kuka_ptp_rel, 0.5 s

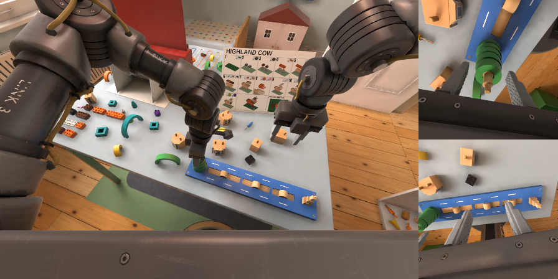R joints 122 35 -113 134 -69 16 22, 401 -229 232, 0 0 -100, -26 -97 0, 58. L joints 106 -3 -115 112 -66 7 -77, 407 39 116, 1 11 -99, -99 17 1, 65. Torso joints 678. Base. Head 0 55. Camera 123 -1 623, 57 0 -82, 0 -100 0

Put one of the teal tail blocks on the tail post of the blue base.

R: PTP_REL {A1 0.06, A2 0.04, A3 0.01, A4 -0.13, A5 -0.03, A6 0.14, A7 -0.16}
L: PTP_REL {A1 5.07, A2 14.37, A3 -0.33, A4 4.08, A5 -0.58, A6 4.22, A7 7.16}
SET_torso({t1 -0.9})
